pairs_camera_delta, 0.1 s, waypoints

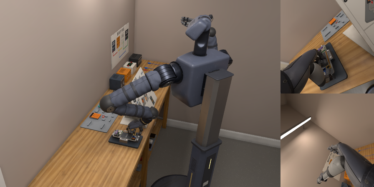R 312 -528 1951, -98 -18 2, 11 -54 84, 96, tips 15 -12 123, 21 106 124, 4 106 125, -13 107 122, -28 104 102. L -40 268 1729, -8 89 45, 97 18 -18, 8, tips 18 -31 107, 18 -63 108, 7 -44 73, -10 -41 63, -22 -40 58. Base. Camera 1135, 4 -87 -50

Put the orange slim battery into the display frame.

R: position x=+0 y=+0 z=+0 | L: position x=-2 y=-14 z=-6 rotation rx=+0.0 ry=+0.4 rz=+0.3 grip=+1 thumb thumb_x=+0 thumb_y=+0 thumb_z=+0 index index_x=+0 index_y=+0 index_z=+0 middle middle_x=+0 middle_y=+0 middle_z=-1 ring ring_x=+0 ring_y=+0 ring_z=+2 little little_x=+1 little_y=+0 little_z=+1 | base forward=-1 left=+0 turn_left=+0.0
